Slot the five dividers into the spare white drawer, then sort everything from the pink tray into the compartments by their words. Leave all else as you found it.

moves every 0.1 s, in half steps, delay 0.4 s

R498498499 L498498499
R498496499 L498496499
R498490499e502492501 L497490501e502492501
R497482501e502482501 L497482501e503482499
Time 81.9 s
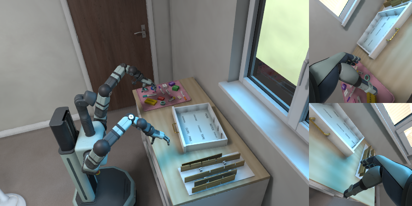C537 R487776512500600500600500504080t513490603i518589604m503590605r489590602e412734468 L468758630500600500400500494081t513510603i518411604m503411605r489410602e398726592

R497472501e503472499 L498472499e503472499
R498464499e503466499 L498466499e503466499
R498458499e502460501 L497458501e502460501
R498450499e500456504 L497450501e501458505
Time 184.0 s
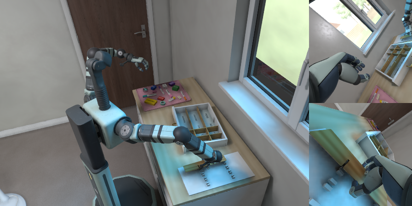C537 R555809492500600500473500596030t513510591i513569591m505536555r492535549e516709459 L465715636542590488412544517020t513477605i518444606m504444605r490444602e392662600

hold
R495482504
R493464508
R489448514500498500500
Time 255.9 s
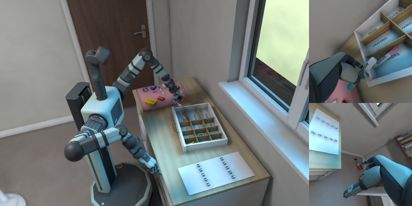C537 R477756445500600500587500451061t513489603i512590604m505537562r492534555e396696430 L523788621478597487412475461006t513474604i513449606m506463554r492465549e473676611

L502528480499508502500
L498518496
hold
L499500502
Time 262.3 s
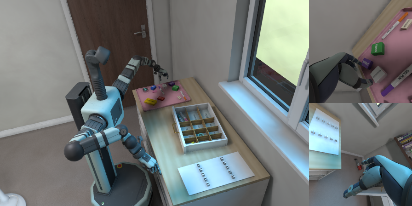C537 R477756445500600500587500451061t513489603i512590604m505537562r492534555e397696430 L498795726500600500405500469034t512492604i512429606m505463562r492466555e449713667

L498496496
hold
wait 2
L499510497
L499526495
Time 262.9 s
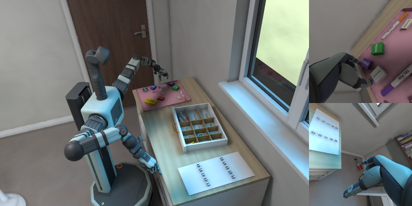C537 R477756445500600500587500451061t513489603i512590604m505537562r492534555e397696430 L497794726500600500405500469034t512492604i512429606m505463562r492466555e449713667

L497540493502500501500
L499548495t500498500i500501500
L499546495t500496500i500504500
L497542498
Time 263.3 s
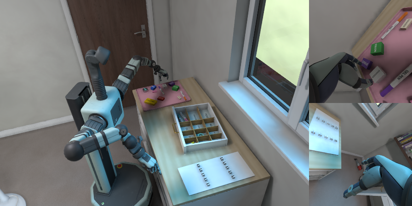C537 R477756445500600500587500451061t513489603i512590604m505537562r492534555e397696430 L498797726500600500405500469034t512492604i512429606m505463562r492466555e449715667

L498532499t500496500
L498522499t501491499i501507499m500500498r500500498
L498512499t500498500i500502500m500501500r500499500
Lt500497500i500505500r500500501
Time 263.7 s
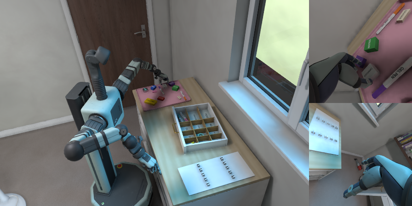C537 R477756445500600500587500451061t513489603i512590604m505537562r492534555e397696430 L498808725499600500405499469030t513490604i512432606m505463562r492466555e448721669

Lt500497500i500504500m500500501r500500501
Li500505500
Lt500499500i500501500
Lt500497499i501504499
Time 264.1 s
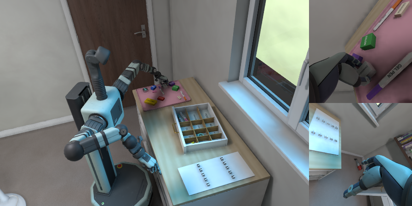C537 R477756445500600500587500451061t513489603i512590604m505537562r492534555e397696430 L498812725499600500405499469023t513485604i513436605m505464562r492466555e447724669

Lt500493499i501509498m500500498r500500498
Lt500489498i501512497m500500497
Li501511498r500500497
Lt501488498m500500497
L498496499m500500497r500500498
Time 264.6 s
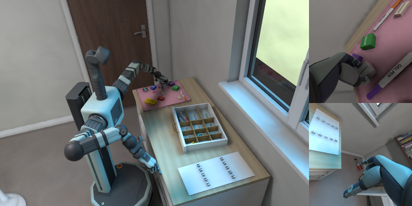C537 R477756445500600500587500451061t513489603i512590604m505537562r492534555e397696430 L498812725499600500405499469020t513484604i513439605m505463562r492466555e447724669

L498484499r500500498
L497466498t501489498m500500497r500500498
L498440496
L501420494m500500498r500500498
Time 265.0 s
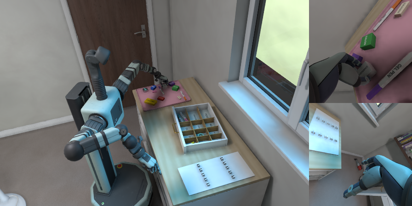C537 R477756445500600500587500451061t513489603i512590604m505537562r492534555e397696430 L498811725499600500405499469019t513483604i513439605m505463558r492466552e447724669

L511412478500496500500m500500498r500500498
L523418458500494500500
L539446435500490500500
L550478416500488500500m500499499r500499499
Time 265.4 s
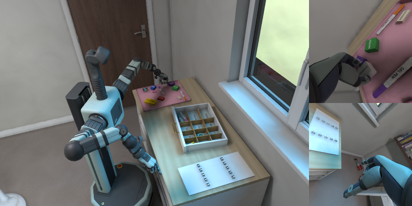C537 R477756445500600500587500451061t513489603i512590604m505537562r492534555e397696430 L498800725499600500405500469019t513483604i513439605m505463555r492466550e450715667

L553496408499488502500e540448445
L553500408499488502500e538458444
L554498406498488499500
L554498406498488499500t502489498m500500499r500499499
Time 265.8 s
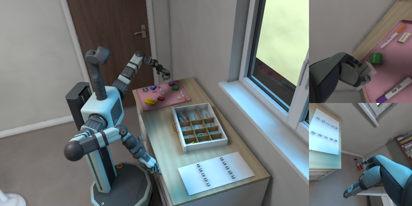C537 R477756445500600500587500451061t513489603i512590604m505537562r492534555e397696430 L506788711500600501408500462019t513483604i513439605m505463554r492466549e460698656

L553498408500486500500
L551498407500486500500
L548498403500488500500
L546498404500488500500
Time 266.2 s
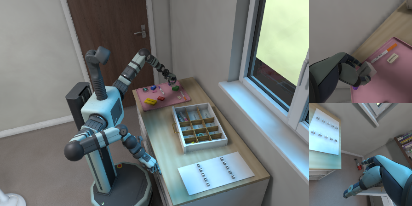C537 R477756445500600500587500451061t513489603i512590604m505537562r492534555e397696430 L519788691499600500412499453020t513483604i513439605m505462553r492465548e468690643

L543498405500488500500
L540498403498488499500
L539498400498486499500
L536498400500486500500
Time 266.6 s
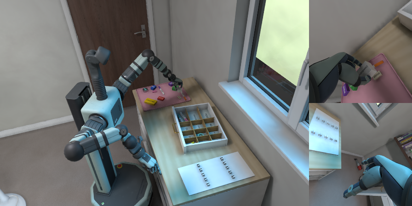C537 R477756445500600500587500451061t513489603i512590604m505537562r492534555e397696430 L530788670499600500417499444020t514483604i513439605m506462552r492464547e476686627

L533498398500488500500
L528500398500488500500
L528500398500488500500
L526500399500488500500
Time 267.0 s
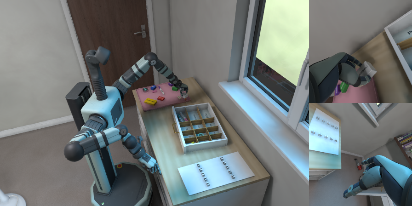C537 R477756445500600500587500451061t513489603i512590604m505537562r492534555e396696430 L539788648500600500423500436020t514483604i513439605m506462552r492464547e480685611

L522498397500486500500
L520498396500486500500
L519498397500488500500
L519500397498488499500
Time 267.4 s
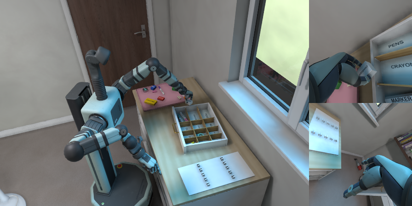C537 R477756445500600500587500451061t513489603i512590604m505537562r492534555e396696430 L546788626500600500429500429020t514483604i513439605m506462552r492464547e483687595

L519500397498488499500
L518500399500488500500
L517504405500488500500
L516512419500490500500
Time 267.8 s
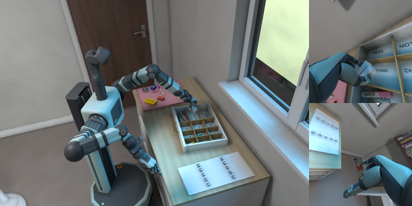C537 R477756445500600500587500451061t513489603i512590604m505537562r492534555e396696430 L551788602500600500437500422020t514483604i513439605m506462552r492464547e483692581

L509522450500494500500t500489498
L503528479
L499518497
hold
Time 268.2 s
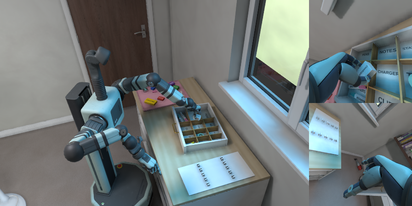C537 R477756444500600500587500451061t513489603i512590604m505537562r492534555e396696430 L555789581500600500444500417020t514483604i513439605m506462552r492464547e482701569

L498498503
hold
hold
hold
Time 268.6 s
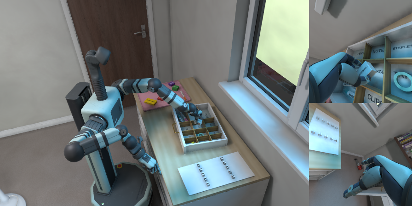C537 R477756445500600500587500451061t513489603i512590604m505537562r492534555e396696430 L556793578500600500445500417020t513483604i513439605m506462552r492464547e483705567

hold
hold
L498500503
L499500506
hold
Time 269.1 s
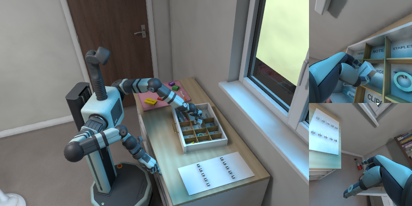C537 R477756445500600500587500451061t513489603i512590604m505537562r492534555e396696430 L556793578500600500445500417020t513483604i513439605m506462552r492464547e483705567

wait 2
L499512502499498502500
L499528502
L499538502497498501500
L499542502
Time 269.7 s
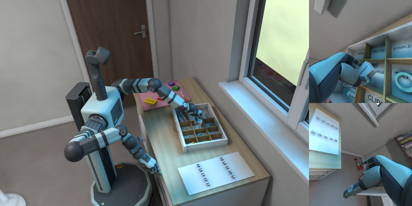C537 R477756445500600500587500451061t513489603i512590604m505537562r492534555e396696430 L556794578500600500445500417020t513483604i513439605m506462552r492464547e483705567

L498542503500500500500
L498536503
L497528501
L497522501t500492499i501508499
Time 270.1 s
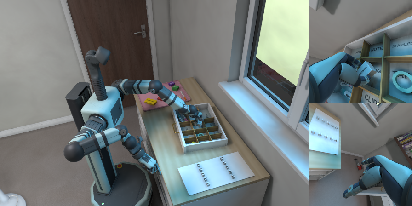C537 R477756445500600500587500451061t513489603i512590604m505537562r492534555e396696430 L556800578499600499446499416020t513483604i513439605m506462552r492464547e486711568

L499512502t500497500i500503500
Lt500501500i500499500
L498500503
Lt500501500i500499500
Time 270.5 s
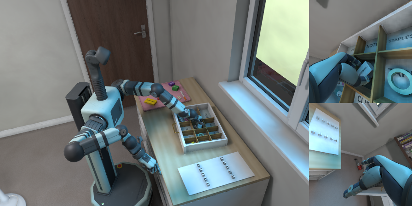C537 R477756445500600500587500451061t513489603i512590604m505537562r492534555e396696430 L556808578499600499446499416020t513483604i513439605m506462552r492464547e487717567

Lt500501500i500499500
Lt500503500i500497500
Lt500504500i500497500
L499498502t500503500i500497500m500501502r500501502
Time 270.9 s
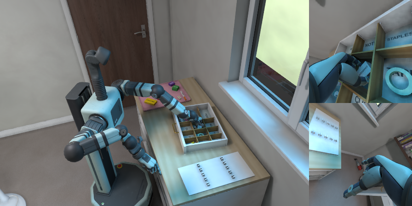C537 R477756445500600500587500451061t513489603i512590604m505537562r492534555e396696430 L556809578499600499446499416022t513485604i513437605m506462552r492464547e487718567

Lm500501506r500501504
Lm500502506r500502505
Li500499500m500501506r500501505
Lm500500505r500501504
Lr500500503
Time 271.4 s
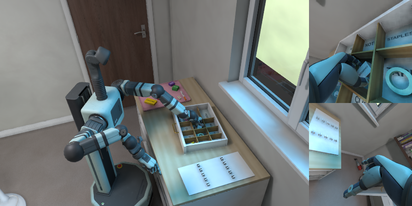C537 R477756445500600500587500451061t513489603i512590604m505537562r492534555e396696430 L556809578499600499446499416027t513488604i513434605m506463553r492465548e487718567

Lr500500502
L499496502
L499486502
L498470503
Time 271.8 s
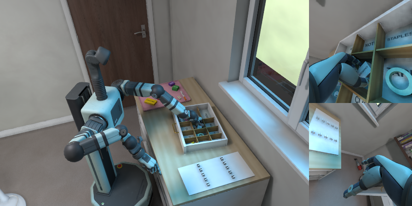C537 R477756445500600500587500451061t513489603i512590604m505537562r492534555e396696430 L556809578499600499446499416027t513488604i513433605m506464561r492466554e487718567

L496450502
L497432505t500502500i500498500
L496422519t500505500i500495500
L491422539t500506500i500494500
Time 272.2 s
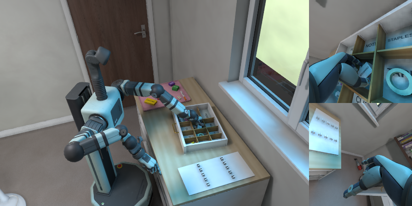C537 R477756445500600500587500451061t513489603i512590604m505537562r492534555e396696430 L556806578499600499446499416027t513488604i513433605m505464562r492466555e486715567

L485450568e490444529
L480482593
L478496603500500500500
L478498603
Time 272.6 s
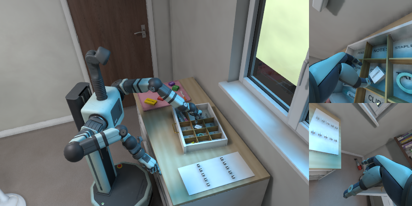C537 R477756444500600500587500451061t513489603i512590604m505537562r492534555e396696430 L555790582499600499446499416033t513492605i513429605m505464562r492466555e483701570

L476498602
L476498602
L476500602
L476500602
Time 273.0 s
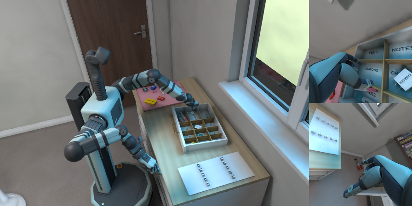C537 R477756445500600500587500451061t513489603i512590604m505537562r492534555e396696430 L551788603499600499446499416036t513494604i513427605m505464562r492466555e483693580

L473500600
L469498598501500498500
L465498598
L461498596
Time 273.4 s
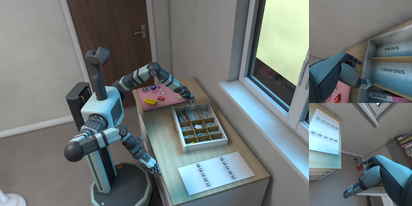C537 R477756445500600500587500451061t513489603i512590604m505537562r492534555e396696430 L545788626499600499446499416036t513494604i513427605m505464562r492466555e484689593

L455498594
L452498592500502500500
L448498590
L445498588
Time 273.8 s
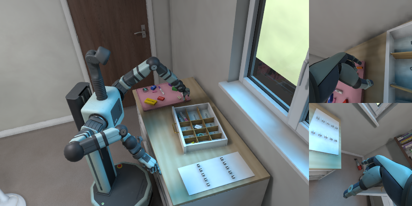C537 R477756445500600500587500451061t513489603i512590604m505537562r492534555e396696430 L538788647500600500446499416036t513494604i513427605m505464562r492466555e482687607

L440498585
L436498583e478498548
L434498579e477498547
L432498576501500498500
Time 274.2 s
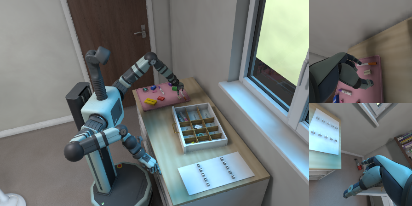C537 R477756445500600500587500451061t513489603i512590604m505537562r492534555e396696430 L527788667499600499445499417036t513494604i513427605m505464562r492466555e478685620

L428498574
L425498572
L423498570
L423498570
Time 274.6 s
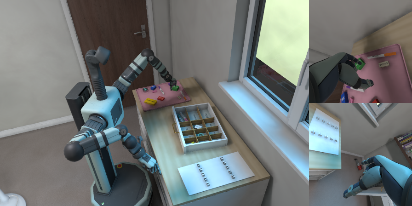C537 R477756445500600500587500451061t513489603i512590604m505537562r492534555e397695430 L512788685500600499445499417036t513494604i513427605m505464562r492466555e472684632

L423498570
L426498570
L424500569e485524533
L424500569e488530532
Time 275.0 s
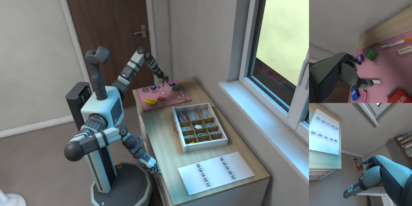C537 R477756445500600500587500451061t513489603i512590604m505537562r492534555e397695430 L496788700500600499445499417036t513494604i513427605m505464562r492466555e463684642

L433510562e482534538
L441522551e490542536
L462528533e498540527
L483528513503500499500
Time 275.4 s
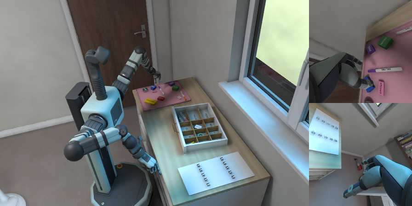C537 R477756445500600500587500451061t513489603i512590604m505537562r492534555e397696430 L479788716500600499445499417036t513494604i513427605m505464562r492466555e458689651

L496516502
hold
hold
hold
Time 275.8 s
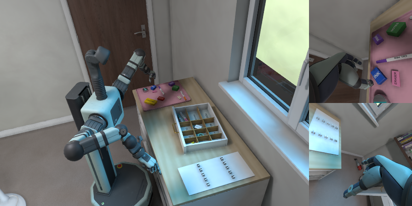C537 R477756445500600500587500451061t513489603i512590604m505537562r492534555e397696430 L471794724500600500445500417036t513494604i513427605m505464562r492466555e457697657

hold
hold
hold
L498498496
L499498495
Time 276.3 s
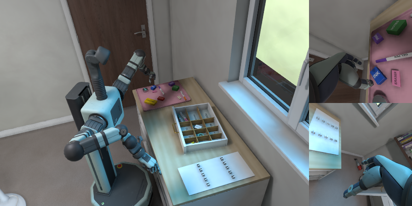C537 R477756445500600500587500451061t513489603i512590604m505537562r492534555e397696430 L471795724500600500445500417036t513494604i513427605m505464562r492466555e457697657

hold
hold
hold
L498512499
L501526498499500502500
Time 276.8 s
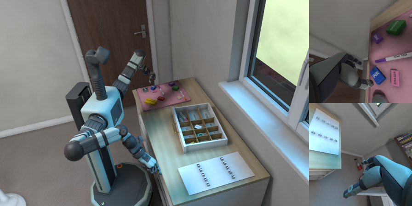C537 R477756445500600500587500451061t513489603i512590604m505537562r492534555e397696430 L471795723500600500445500417036t513494604i513427605m505464562r492466555e457697657

L502542497
L502550497499500502500
L499548497
L499542497
L498532499
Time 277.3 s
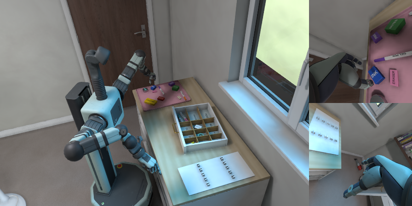C537 R477756445500600500587500451061t513489603i512590604m505537562r492534555e397696430 L472799723499600500445499417036t513494604i513427605m505464562r492466555e457700659

L498522499t500497500i500502500
L498512499t500494500i500505500
L498504499
Lt500495500i500505500
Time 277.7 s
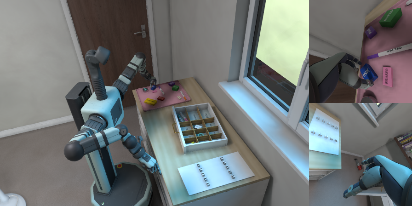C537 R477756445500600500587500451061t513489603i512590604m505537562r492534555e397696430 L472810723498600499445498417036t513494604i513427605m505464562r492466555e456707662

Lt500499500i500502500
Lt500495500i500506500m500500499r500500499
Lt500490499i501510499m500500497r500500497
Lt501488499i501511499
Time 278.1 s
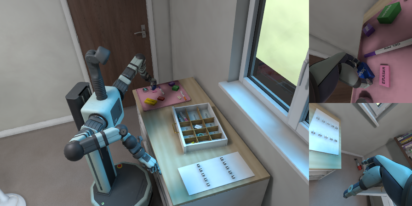C537 R477756445500600500587500451061t513489603i512590604m505537562r492534555e397696430 L472812723498600499445499417031t513490605i513431605m505464562r492466555e455708663

Lt500487499i501512499m500500497
L498496499i501512499m500500497r500500498
L498484499r500500498
L498468499m500500497r500500498
L499444497
L500424496t501488498m500500497r500500498
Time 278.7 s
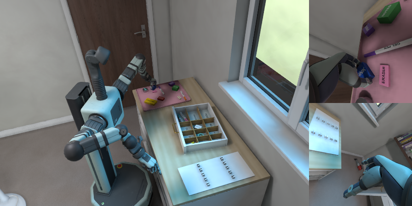C537 R477756445500600500587500451061t513489603i512590604m505537562r492534555e397696430 L472812723498600499445499417029t512489605i513432605m506464558r492466552e455708663

L511412486500502500500
L524414472500506500500
L545442452500512500500m500499499r500499498
L562472435500516500500e521464457
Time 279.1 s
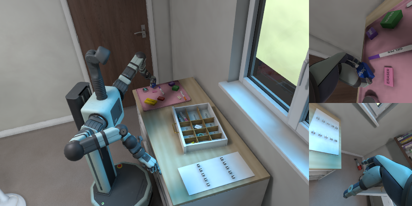C537 R477756445500600500587500451061t513489603i512590604m505537562r492534555e397695430 L472801722499600500445499417029t512489605i513432605m506464555r492466550e458701658

L571490428500516500500
L572498426500516500500
L571500424500518500500r500499500
L570498425501518498500
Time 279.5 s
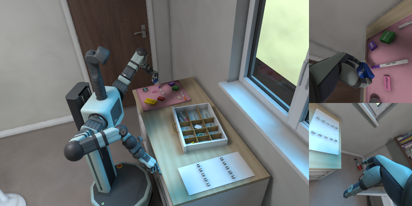C537 R477756445500600500587500451061t513489603i512590604m505537562r492534555e397696430 L482788713498600500438499421029t512489604i513432605m506463553r492465548e462690648

L570498425499518497500
L570500425498518499500
L570500425500516500500
L570498425500516500500
